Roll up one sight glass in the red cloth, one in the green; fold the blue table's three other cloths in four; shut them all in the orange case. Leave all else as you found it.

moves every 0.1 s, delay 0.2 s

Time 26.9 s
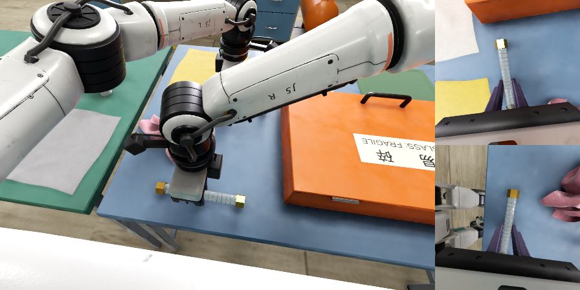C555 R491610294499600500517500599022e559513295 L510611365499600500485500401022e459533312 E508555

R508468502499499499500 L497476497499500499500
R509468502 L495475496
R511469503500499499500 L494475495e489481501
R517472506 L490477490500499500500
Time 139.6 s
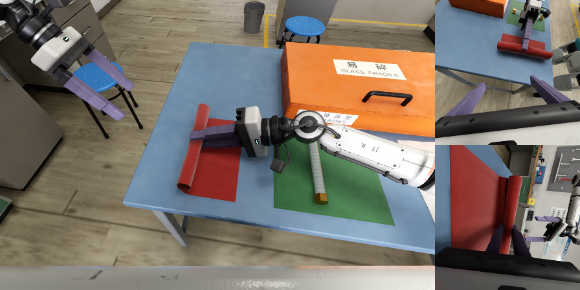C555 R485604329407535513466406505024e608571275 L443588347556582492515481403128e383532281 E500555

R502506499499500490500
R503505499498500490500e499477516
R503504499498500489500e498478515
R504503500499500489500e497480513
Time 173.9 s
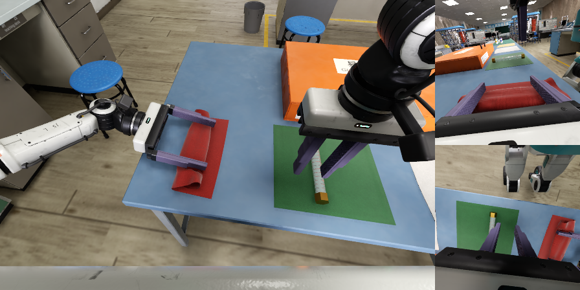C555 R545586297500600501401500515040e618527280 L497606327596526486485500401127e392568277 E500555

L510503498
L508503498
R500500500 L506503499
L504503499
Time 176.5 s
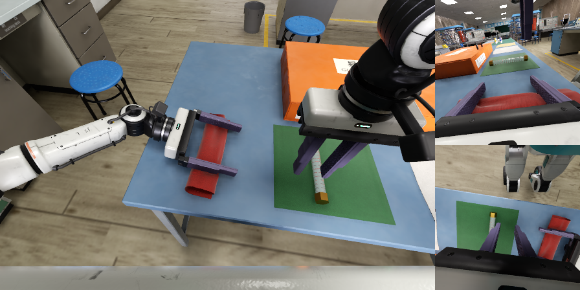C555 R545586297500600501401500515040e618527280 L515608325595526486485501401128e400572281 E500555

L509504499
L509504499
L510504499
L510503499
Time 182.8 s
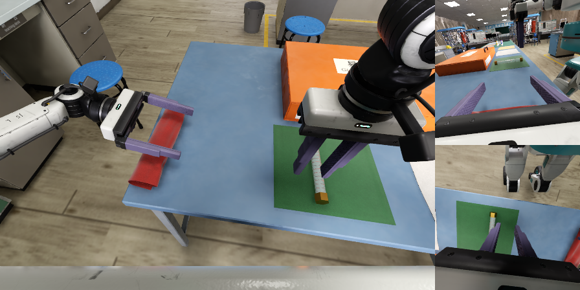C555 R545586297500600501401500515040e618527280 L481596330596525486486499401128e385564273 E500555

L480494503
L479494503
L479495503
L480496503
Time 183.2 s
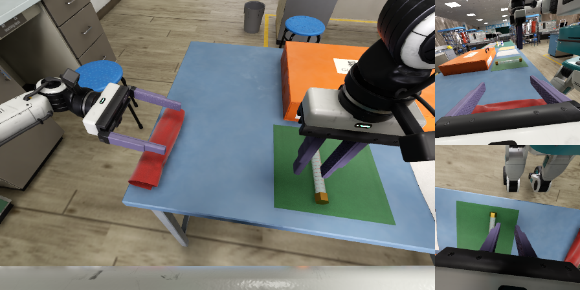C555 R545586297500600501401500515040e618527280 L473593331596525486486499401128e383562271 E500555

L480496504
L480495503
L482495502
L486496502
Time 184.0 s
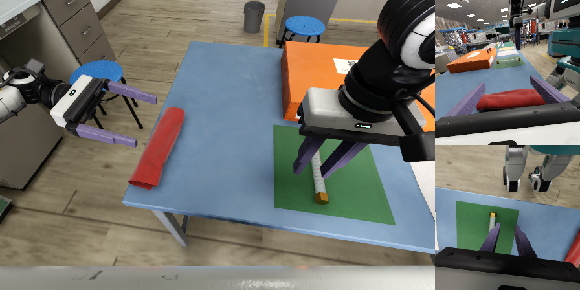C555 R545586297500600501401500515040e618527280 L458589333596525486486499401128e380559270 E500555

hold
hold
R498500501499501501506 L500499500499500501497
R495501502499503502513 L499499501499499502495
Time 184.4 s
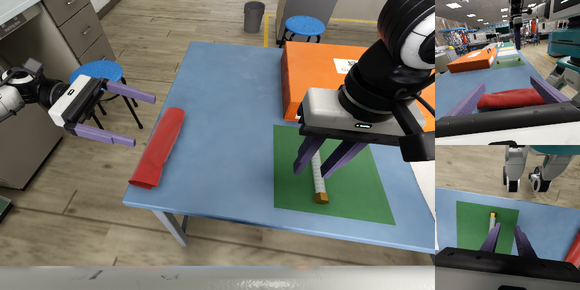C555 R545586297500600501401500515040e618527280 L458589333596525486485499401128e380559270 E500555

R491501504499506505500 L497498502498498503500
R487501507498509507521 L495497502496497505500
R484502509497511509500 L494496502495497507495
R482502510497512510507 L494496503494497508500
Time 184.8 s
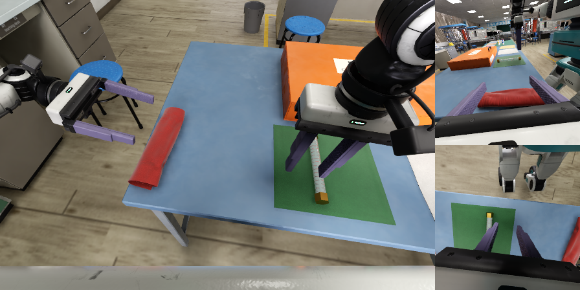C555 R542586298495600499402495521060e618528280 L457588334595528487487496401123e380558270 E500555

R481502510497513511500 L494495503493496508497e495486500
R481502511497514511507 L493496503494496508500
R481502511497513511500 L493495503494496507496
R480501511497513511508 L493496503494496507500
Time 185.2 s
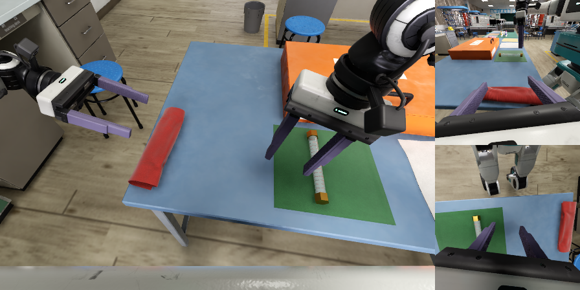C555 R534587303479598497410482540074e618531280 L454587335592538489494486401115e377553269 E500555

R480501511497513511500 L493496503494497508497
R481501511497513512507 L493495503494497508500
R481502511497513512500 L493495503494496508497
R481501511497513511508 L493495502494496508500
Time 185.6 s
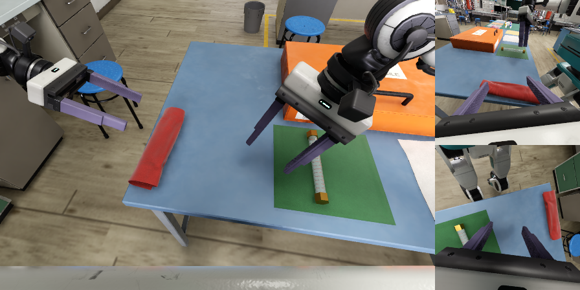C555 R525588308463593498424471558089e619535280 L451585336587548490502476403108e376549270 E500555

R481500512497513511500 L493495502493496508496
R481501512497513511504 L492496502493496508500
R481501512496513511500 L493496503494496508496
R481501511496512511503e500506499 L493495502494496507500
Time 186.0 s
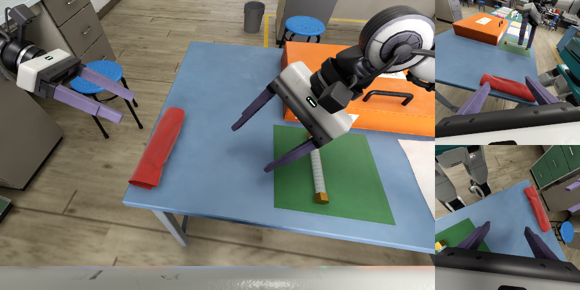C555 R517588313448585502442463573102e619539278 L448583337582557490511468406101e376545271 E500555

R480502510496511510500 L494496502494495507497
R480502509496510510500 L495497501494495507500
R479502508495508509500 L496497500495494506496
R478503507494506509505 L497498500495492506500
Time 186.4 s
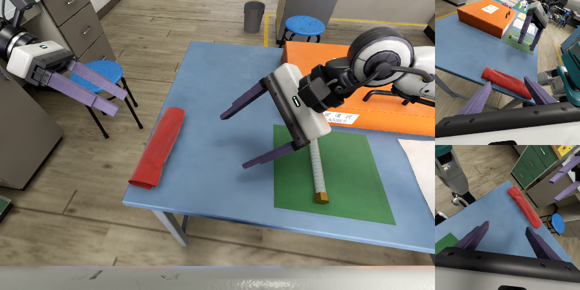C555 R507589318435575508465460585105e618543279 L445580338575565490523460411094e376540272 E500555

R477503506494506509500 L496498500495492506496
R478503506494506509503 L496498500495492506500
R478503506494505509500 L497497500495492506496
R478503507494505509500 L497498500494492506500
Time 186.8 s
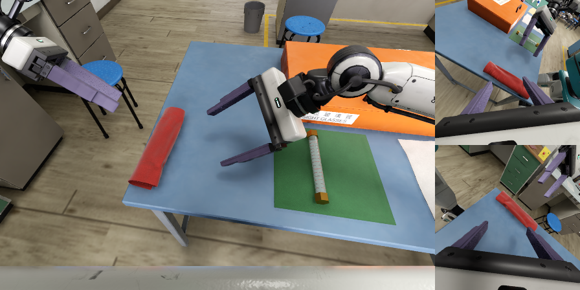C555 R499590320427568508476464590113e616547281 L443579338570571493535457417086e376539271 E500555

R478503507494506508500 L497498499494492506496
R478503506494506508505 L497498499495493507500
R478503506494506509500 L496497499495493506496
R479502507494506509503 L497498499495492506500
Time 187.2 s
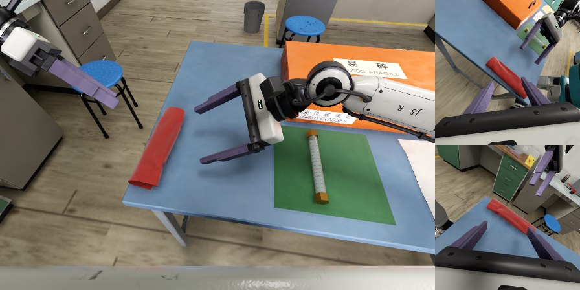C555 R489591323419559508488471595118e611552283 L442579338564577495549454426078e375536271 E500555

R479503507494506509500 L496498500495492506496
R478503506494505509503 L496498500495492506500
R479503507494506509500 L497498499494492506496
R479502508494506509503 L497498499494492506500
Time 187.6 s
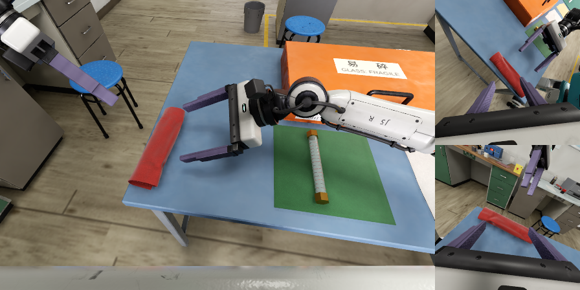C555 R479593326413548510500479598124e606559285 L440578338557582496562454436070e375534271 E500555

R479503507494506508500e486511503 L497497499495492506496
R479503507494506508500e486511503 L496497499495492506500
R479503507495505509500e485514501 L496498499495492506495
R480504507495505508500e484516500 L496498499494492507500
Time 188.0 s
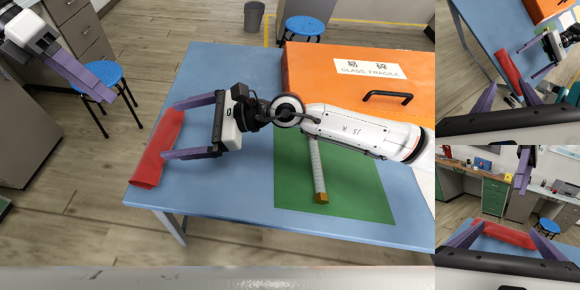C555 R470594329408538514510489599127e600565286 L439577337550587496573455448062e376532272 E500555

R481505506495505507500e484515500 L497498499494491506495
R483507505496504505500 L498498499495489506500e502492502
R485509504498502503500 L499499498495488506495
R487511502 L500499498495487506500
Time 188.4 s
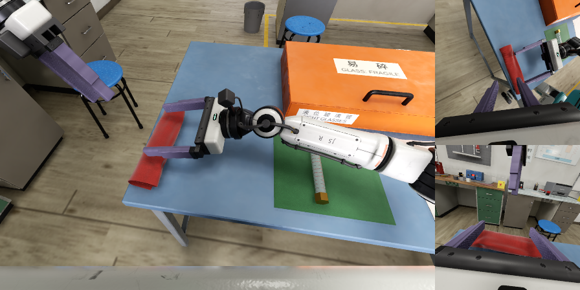C555 R461596332406528518518499598127e593571286 L437576337542590494583459463052e377529274 E500555

R490513502500501501500 L500500499496488505497
R493513501 L499500499497491504500
R496512501 L499500499497494503500
R498509500
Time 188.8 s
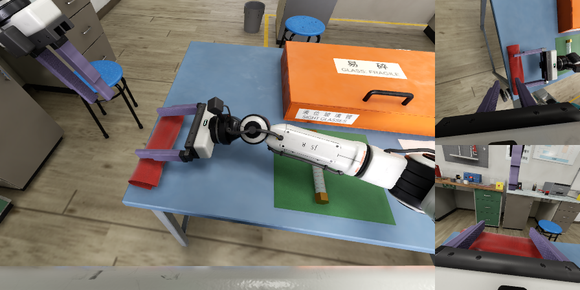C555 R456601333405526519520500598127e587576286 L437575336536593495591464481044e378526274 E500555

R500507500 L500500500500499500500
R500504500
R500503500 L500500500500500500500
R500503500
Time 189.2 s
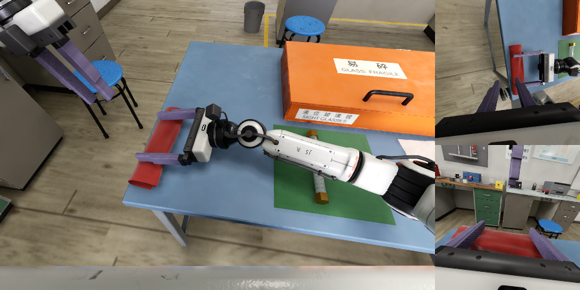C555 R455604333405526519520500598127e585580284 L437575336534594495593466486044e378526275 E500555

hold
hold
R502503499
R505503499501499499500
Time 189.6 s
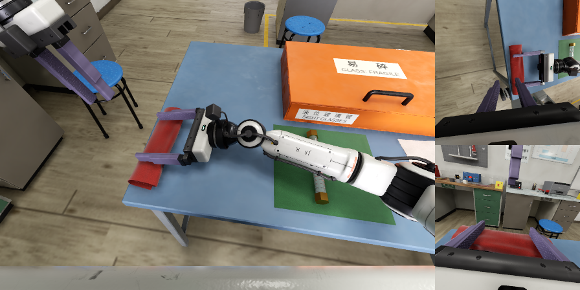C555 R455604333405525519520501598127e585580284 L437575336534594495593466486044e378526275 E500555

R508502499
R512502498500498499500
R514502498
R514502497
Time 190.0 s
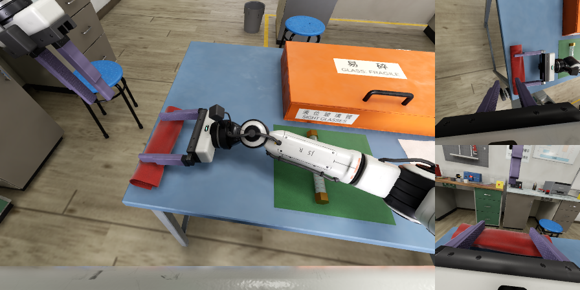C555 R457604333405526518519501598127e586580283 L437575336534594495593466486044e378526275 E500555

R514502497500499500500
R514502498500498500500
R515502498
R515502497500498499500
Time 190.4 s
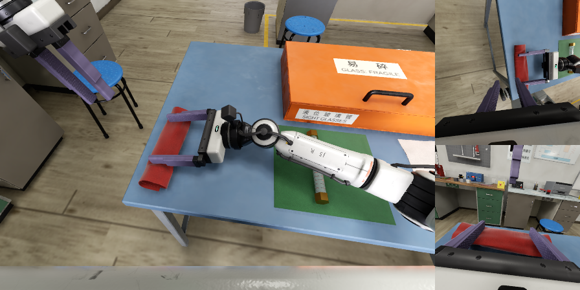C555 R464604332405526516517501599127e591581280 L437575336534594495593466486044e378526275 E500555

R513502497
R510502499
R506502499500499500500
hold
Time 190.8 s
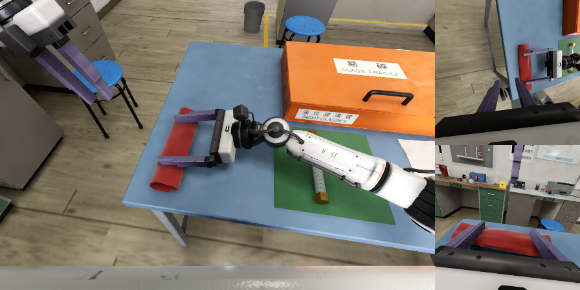C555 R469604331405526514515500599127e594581278 L437575336534594495593466486044e378526275 E500555

hold
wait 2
R503502499
R507502499
R511503499
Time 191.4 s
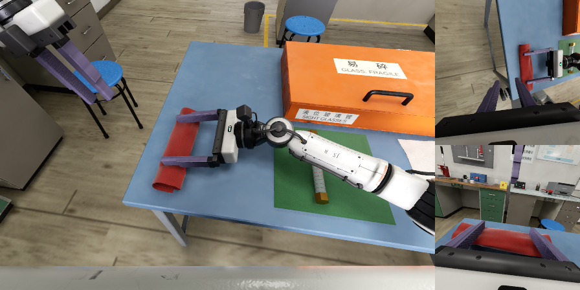C555 R470604331404526514514500599127e595582277 L437575336534594495593466486044e378526275 E500555

R515502498
R518502497
R519502497
R519502497
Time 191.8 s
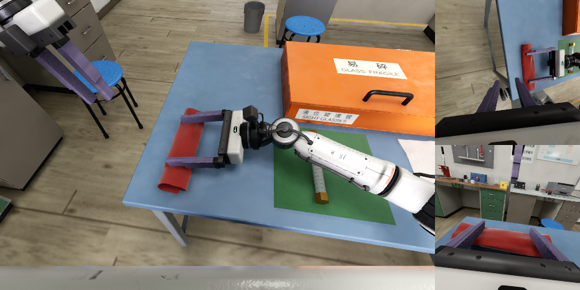C555 R474604330404526514514501599127e598582275 L437575336534594495593466486044e378526275 E500555

R519502498
R519502498
R519502497
R519502497
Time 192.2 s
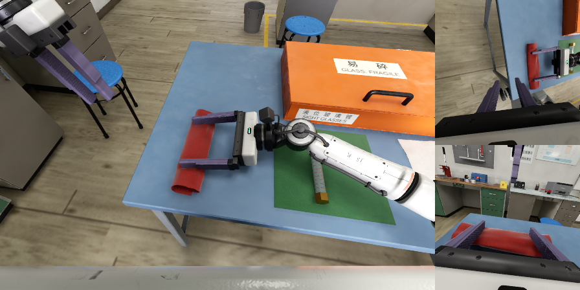C555 R482604329404526514514500599127e603581271 L437575336534594495593466486044e378526275 E500555

R518502497
R519502497
R519502497
R517502498
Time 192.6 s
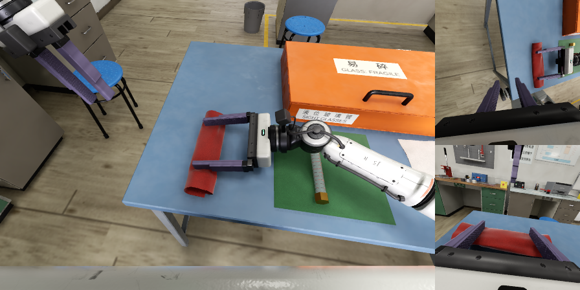C555 R489604328404526514514500599127e608580266 L437575336534594495593466486044e378526275 E500555

R513502498
R508502499
R504502500
hold
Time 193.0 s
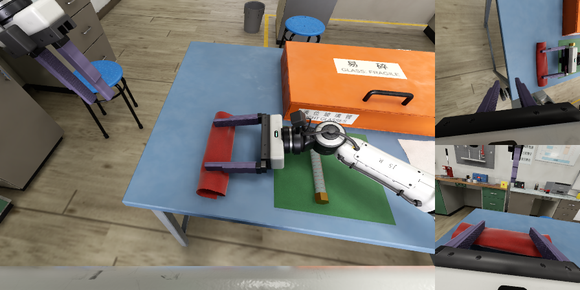C555 R496604327404526514514500599127e612579263 L437575336534594495593466486044e378526275 E500555

R501502500
hold
R500502500
R498503500
R495503501
R493503501
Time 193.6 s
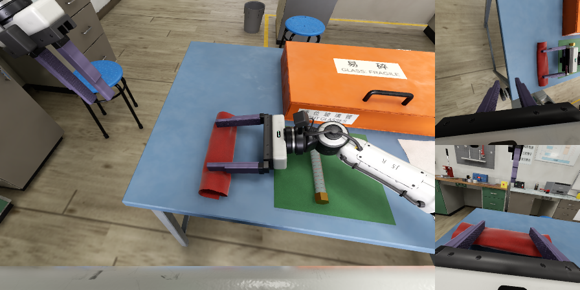C555 R497604327404526514514500599127e612579262 L437575336534594495593466486044e378526275 E500555

R491503501
R491503502
R491502502
R491502501
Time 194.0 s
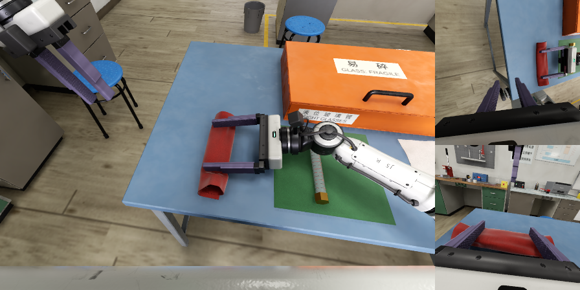C555 R494605327404526514514500599127e610580264 L437575336534594495593466486044e378526275 E500555

R491501501
R490501501
R490502502
R491502502
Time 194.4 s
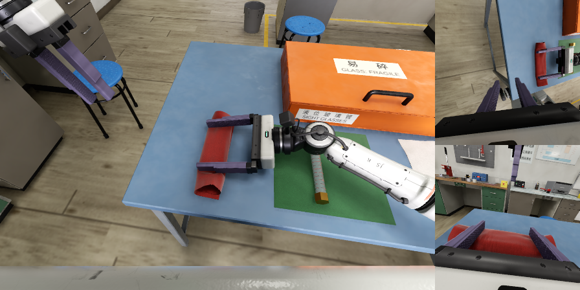C555 R490606328404526514514501599127e608581266 L437575336534594495593466486044e378526275 E500555

R491502501
R491503501
R491503501
R491503501
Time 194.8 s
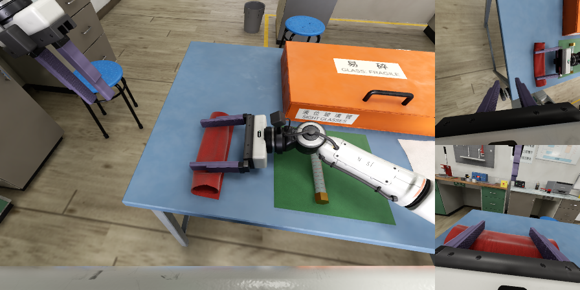C555 R486607328404526514514500599127e605582268 L437575336534594495593466486044e378526275 E500555

R491502501
R491502502
R492502501
R494502501
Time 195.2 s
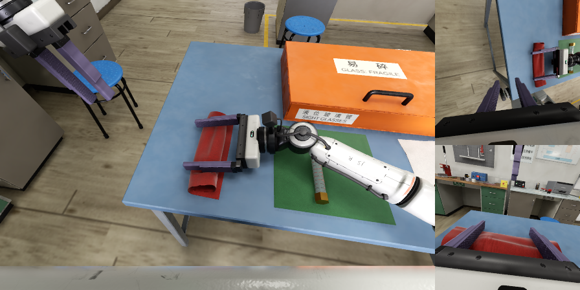C555 R482607329404526514514500599126e603582270 L437575336534594495593466486044e378526275 E500555

R497502501
R499501500
hold
hold
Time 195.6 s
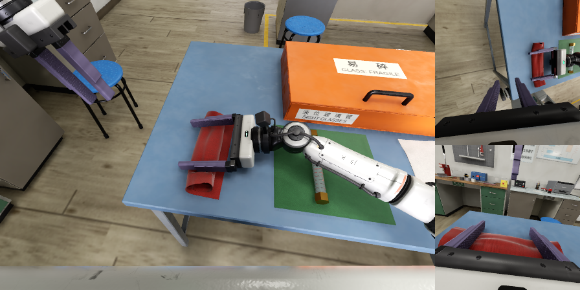C555 R480608329404526514514500599127e600583271 L437575336534594495593466486044e378526275 E500555

hold
R498501500
R496502501
R493502501
R491502501
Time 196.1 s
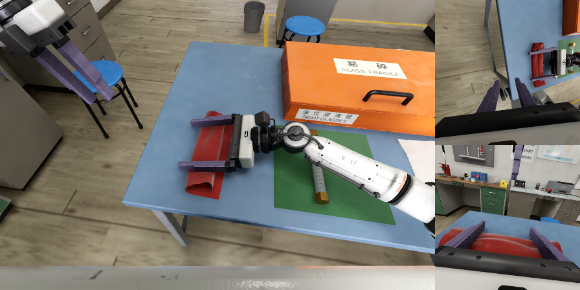C555 R479608329405526514514500599127e600583271 L437575336534594495593466486044e378526275 E500555

R490503501
R490503501
R490502502
R490502502
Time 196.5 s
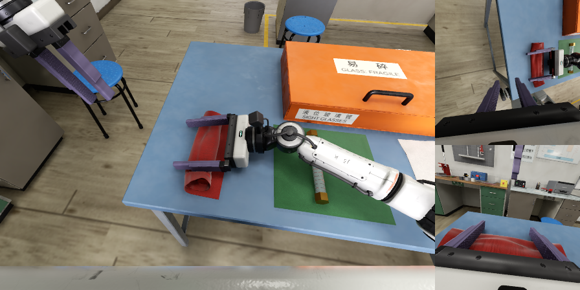C555 R475608330405526514514500599126e597584273 L437575336534594495593466486044e378526275 E500555

R490502501
R490502501
R490502501
R490502501
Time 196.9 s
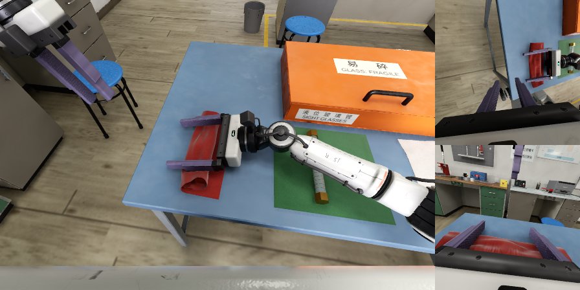C555 R472609331405526514514500599127e595584275 L437575336534594495593466486044e378526275 E500555

R490502501
R491502501
R492501501
R494500501
